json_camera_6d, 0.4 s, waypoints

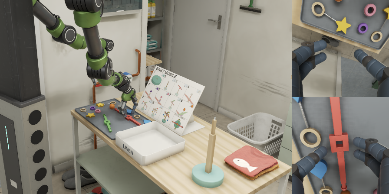R -104 95 2067, -4 92 40, -78 22 -58, 42, tips 0 -30 145, 12 29 146, -12 29 146. L -295 -96 2186, -3 92 40, -60 30 -74, 45, tips 0 32 145, 12 -30 146, -12 -30 146. Base. Camera 964, 3 -92 -40
{"right": {"position": [-0.104, 0.095, 2.067], "rotation": [0.621, 0.336, -0.708, -0.783, 0.223, -0.580], "gripper": 0.042, "thumb": [0.000, -0.030, 0.145], "index": [0.012, 0.029, 0.146], "middle": [-0.012, 0.029, 0.146]}, "left": {"position": [-0.295, -0.096, 2.186], "rotation": [0.798, 0.266, -0.541, -0.602, 0.300, -0.740], "gripper": 0.045, "thumb": [0.000, 0.032, 0.145], "index": [0.012, -0.030, 0.146], "middle": [-0.012, -0.030, 0.146]}, "base": [0.000, 0.000, 0.000]}

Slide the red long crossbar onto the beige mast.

{"right": {"position": [-0.102, 0.114, 2.075], "rotation": [0.614, 0.337, -0.714, -0.789, 0.220, -0.574], "gripper": 0.042, "thumb": [0.000, -0.030, 0.145], "index": [0.012, 0.029, 0.146], "middle": [-0.012, 0.029, 0.146]}, "left": {"position": [-0.295, -0.096, 2.186], "rotation": [0.798, 0.266, -0.541, -0.602, 0.299, -0.741], "gripper": 0.045, "thumb": [0.000, 0.032, 0.145], "index": [0.012, -0.031, 0.146], "middle": [-0.012, -0.031, 0.146]}, "base": [0.000, 0.000, 0.000]}
